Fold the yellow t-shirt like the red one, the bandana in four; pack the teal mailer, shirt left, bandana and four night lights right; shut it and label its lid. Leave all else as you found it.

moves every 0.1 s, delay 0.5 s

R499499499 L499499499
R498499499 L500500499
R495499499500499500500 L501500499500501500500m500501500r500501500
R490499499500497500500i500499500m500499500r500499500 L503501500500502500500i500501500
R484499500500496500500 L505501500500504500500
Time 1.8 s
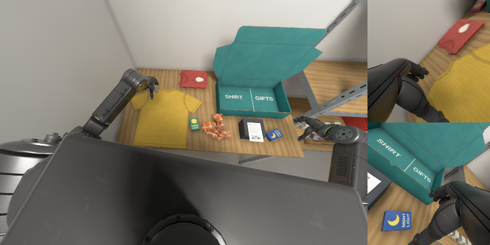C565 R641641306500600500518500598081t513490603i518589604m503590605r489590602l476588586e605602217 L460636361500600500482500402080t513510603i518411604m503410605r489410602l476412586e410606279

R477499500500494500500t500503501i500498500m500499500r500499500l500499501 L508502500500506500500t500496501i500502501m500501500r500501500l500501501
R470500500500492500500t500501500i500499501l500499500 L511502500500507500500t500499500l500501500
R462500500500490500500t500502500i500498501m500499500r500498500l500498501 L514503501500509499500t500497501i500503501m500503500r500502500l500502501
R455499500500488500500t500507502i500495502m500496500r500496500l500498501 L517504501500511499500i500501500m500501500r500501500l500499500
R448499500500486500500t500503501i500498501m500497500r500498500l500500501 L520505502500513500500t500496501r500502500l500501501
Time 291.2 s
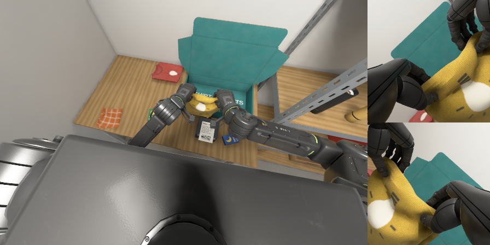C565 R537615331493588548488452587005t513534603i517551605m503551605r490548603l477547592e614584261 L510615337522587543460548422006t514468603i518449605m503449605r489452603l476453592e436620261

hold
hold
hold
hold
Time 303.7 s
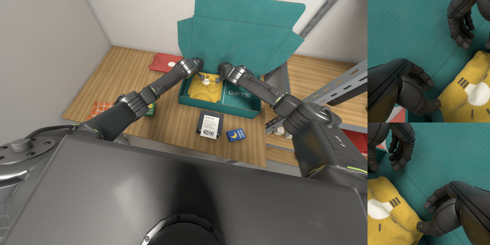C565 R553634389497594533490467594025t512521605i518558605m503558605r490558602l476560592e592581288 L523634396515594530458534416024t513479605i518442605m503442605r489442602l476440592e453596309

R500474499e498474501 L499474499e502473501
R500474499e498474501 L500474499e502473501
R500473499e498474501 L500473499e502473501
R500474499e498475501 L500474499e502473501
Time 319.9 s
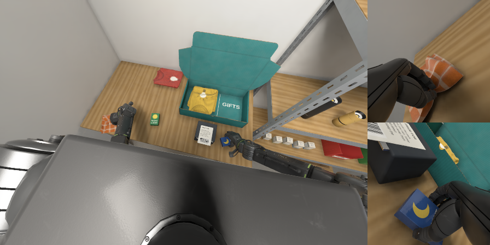C565 R570685303500600502479498598050t513509605i517571605m503571605r490571602l477569592e616591241 L391687339480598500598520498000t513463602i517452605m503455604r489458602l477456592e435620269

R500495499
L499498499
hold
Rt499519497r499498500l499499500
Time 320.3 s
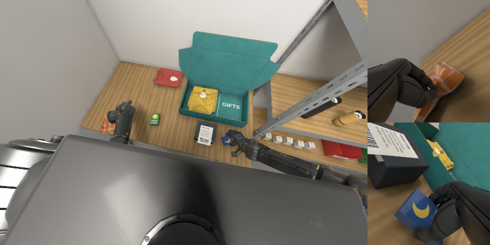C565 R571679303499600504478496597050t513509605i517571605m503571605r490571602l477569592e618588239 L389681340475597501597525498000t513463602i518452605m503455604r489458602l477456592e434620267

hold
hold
R499498499e501498503 L500497499
R499496499500499500500e502496503 L500494500500501500500
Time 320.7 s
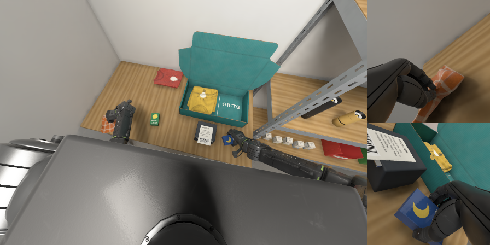C565 R571677303499600505477495597050t513509605i517571605m503571605r489571602l477569592e619586239 L388679340472596501596528497000t513463602i518452605m503455604r489458602l477456592e434620266

R499493499501497500500e503494503 L501489501500502500500e503501496
R498491498501496500500 L501483502500503500500e507503494
R497488497501494500500 L503479502500505500500e507503492
R497486497500493500500 L503475502500506501500
R497484497500493500500 L504475502500506501500
R496484497500493501500 L505476503500507501500
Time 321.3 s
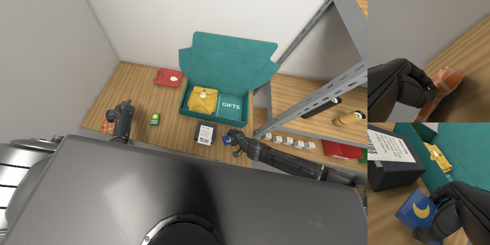C565 R571676303499600505477495597050t513509604i517571605m503571605r488571602l476569591e619586239 L388678340472596501596528497000t513463602i518452605m503455604r489458602l477456592e434620266

R497485497501493500500 L507477504500508501500
R497485498501492501500t498518497i501491499l501498500 L508477504500509501500
R497485498501492500500 L509478504501509501500
R497484497500493500500 L510479504501509501500
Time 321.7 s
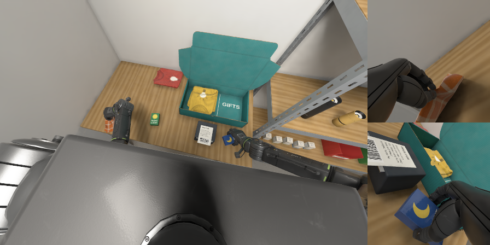C565 R570672303499600506470494595050t513509604i517571605m503571605r488571602l476569591e621583239 L389671341472596503596528491000t513463602i518452605m503455604r489458602l477456592e435621263

R496485497500493500500 L510482503501508501500
R497487497500494501500 L510485503500508501500
R498490498500495501500 L508489502500506501500
R498493499t501519498m501494500r501498500l500499500 L506492502500504500500
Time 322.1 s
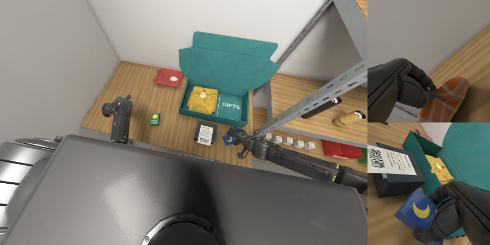C565 R569667302498600506462493592050t512508604i518571605m503571605r488571602l477569591e623579239 L392663342471596505594529482000t513463602i518452605m503455604r489458602l477456592e435621260

L503496500500502500500
hold
L499499499
hold
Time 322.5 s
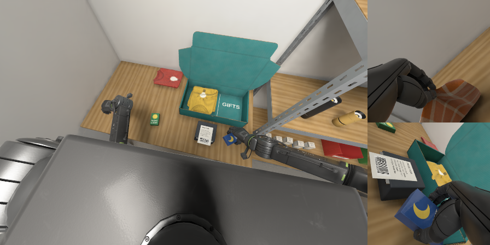C565 R568663302497600506456493589050t511508604i518570605m503571605r488571602l477568591e625575240 L395658344471595508592530475000t513463602i518452605m503455604r489458602l477456592e434622258

hold
hold
hold
hold
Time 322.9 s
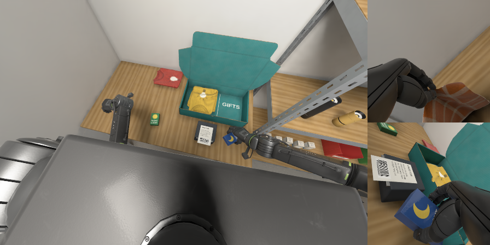C565 R567661302496600506453493588050t512508604i518570605m504571606r489571602l477568591e625574240 L397656344471595509591530471000t513463602i518452605m503455604r489458602l477456592e434622257

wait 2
Rt502519498i499492500m500493499l499499500
hold
L500500499
L501499500
R500499499501499499500 L502498500500501500500
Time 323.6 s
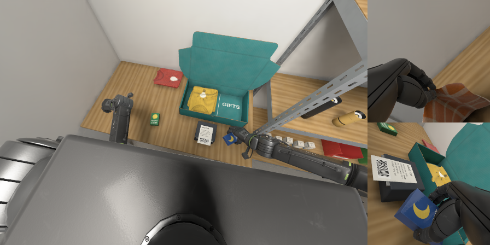C565 R568661302496600506454493588050t512508604i518570605m504571606r489571602l477568591e625574240 L396656344471595509591531471000t513463602i518452605m503455604r489458602l477456592e434622257

L505496500500503500500
R499498499t500518498l501501500 L508494501500504500500
R499497499500499500500 L511492501501505500500
L514490503501506500500
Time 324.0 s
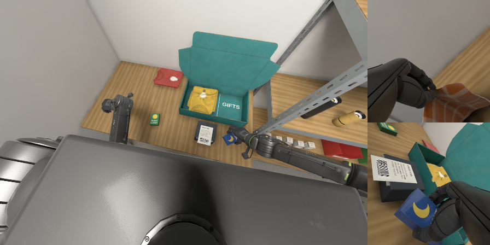C565 R568661302496600506454493588050t514509605i518571605m504571606r489571602l476567591e625574240 L396656344471595509591531471000t513463602i518452605m503455604r489458602l477456592e434622257

R499497498500498500500t499518497i500491499l500499500 L517489503501508500500
R498497498 L521487504500510500500
R498496498500498500500 L524485505500511501500
R498496499500498501500 L528483505501512501500e498500496
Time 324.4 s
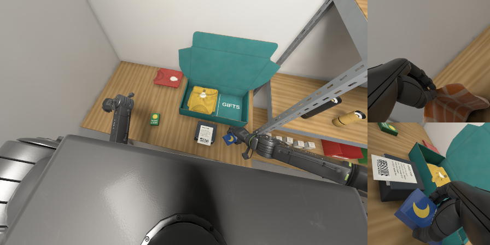C565 R568661302497600507453493588050t514509605i518571605m504571606r489571602l477568591e625574239 L398654345471595510590531468000t513463602i518452605m503455604r489458602l477456592e434622256

R498495499500497501500 L531482506501514501500
R498495498 L535481506501515500500
R498494498501497500500 L538481507501516500500
R498495498501497500500 L540481507501517500500
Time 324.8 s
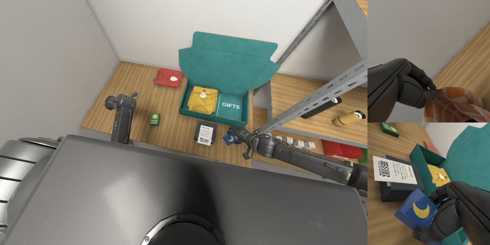C565 R567660301497600507451493587050t513509604i518571605m504571606r489571602l477568591e625573240 L404651346472595513586531460000t513463602i518452605m503455604r489458602l477456592e434622255

R498495498501497500500 L542483507501517501500
R498495498500497500500 L542485507501517501500
R498494498500497500500 L543488507501517501500e502500503
R498494499500497500500 L544490506501516500500e503500505
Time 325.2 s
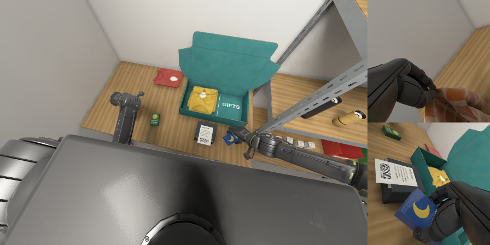C565 R567659301496600506449492586050t513509604i518571605m504571606r489571602l477568591e626572240 L415645349473595518579532447000t513463602i518452605m503455604r489458602l477456592e434622253

R498494499500497500500 L544491506501514500500
R497495498500496500500 L545492505502512500500
R497494498 L546492505502511501500
R498495498501497500500 L548493505502511501500
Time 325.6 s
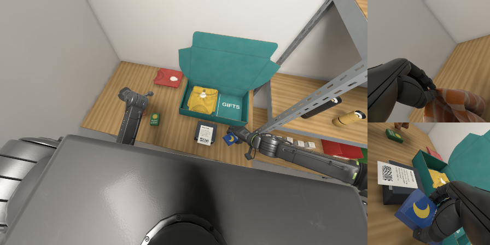C565 R566658301496600507446492584050t513509604i518571605m504571606r489571602l477568591e626571240 L429639352476594524567534434000t513463602i518452605m503455604r489458602l477456592e435622253

R498494498501497500500 L548493505502511501500
R498494498501497500500 L549494505502511500500e515500510
R497494498500497500500 L549494505502511500500e515500511
R497494498500497500500 L549495504502511500500
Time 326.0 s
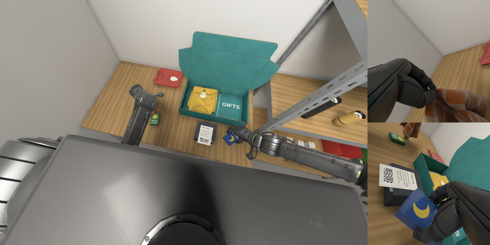C565 R566656301495600507443492581050t513509604i518571605m504571606r489571602l477568591e627569240 L445636354480594529555535424000t513463602i518452605m503455604r489458602l477456592e438622255

R497495499500496500500 L549495504502511500500
R498494499 L550495504502511500500
R498495498500497500500 L550495504502511500500
R498494498500497501500 L550496504501511500500
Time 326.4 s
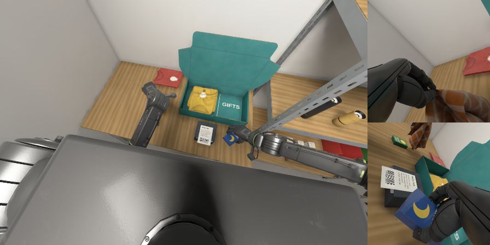C565 R565654300495600508440491579050t513509604i518571605m504571606r489571602l477568591e627568240 L461634356482593533544538419000t513463602i518452605m503455604r489458602l477456592e443623258

R497495498500496500500 L549497505502511500500e518497514
R497494498501496500500 L549498505502511500500e516496517
R497494498501497500500 L548498505502510500500e513495520
R497494499501497500500 L548499505502509500500e511493525
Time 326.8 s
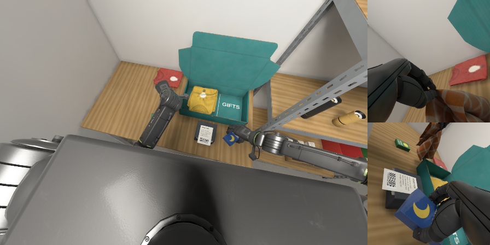C565 R565653300495600507437491577050t513509604i518571605m504571606r489571602l477568591e627566241 L478632358486592537534540415000t513463602i518452605m503455604r489458602l477456592e450623261

R497494498500497500500 L548499506502508500500e511491527
R497495498500497500500 L548500506502508500500e512489530
R497495498500497500500 L547499506501507500500e511487532
R497495498500497500500 L544499505501507500500e510485535
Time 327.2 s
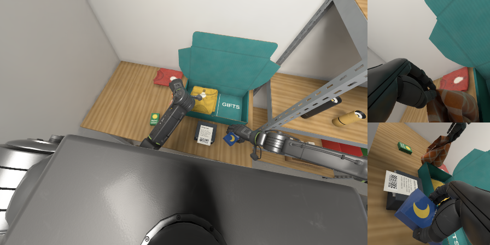C565 R564651300494600508434490574050t513509604i518571605m504571606r489571602l477568591e627565241 L495632360490591541523542412000t513463602i518452605m503455604r489458602l477456592e456622266

R497495499500497500500 L541499505501506499500e509483535
R498495499 L537499505501506499500e509482533
R498496499500498500500 L533499505501505499500e510482530
R498496498500498500500 L529499504501505499500e511483526
